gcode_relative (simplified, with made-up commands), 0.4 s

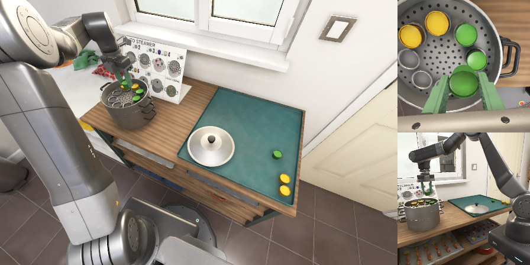R 379 -509 1012, -1 0 -100, -100 3 1, 38. Base. Camera -143 -71 1446, 21 -55 -81, -93 -36 0

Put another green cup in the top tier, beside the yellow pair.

G91 G1 X86.8 Y-11.5 Z-5.4 A0.0 B0.0 C-3.6 S32.8
